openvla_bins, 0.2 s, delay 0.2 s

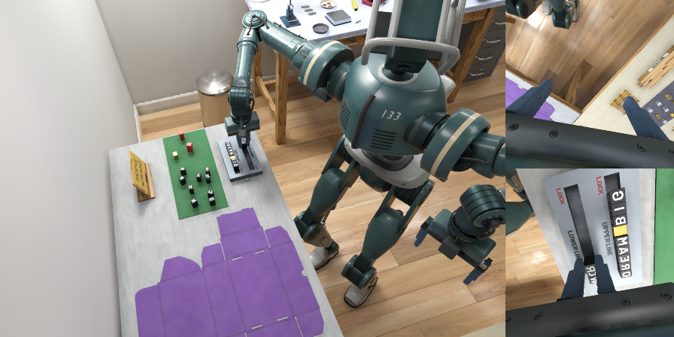R -31 -89 1357, 4 64 77, -96 24 -15, 17. L 418 199 840, 4 64 77, 66 56 -50, 110. Base. Camera 1031, -4 -64 -77

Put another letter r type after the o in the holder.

128 130 131 128 128 128 21 128 128 128 128 128 128 255 128 128 128
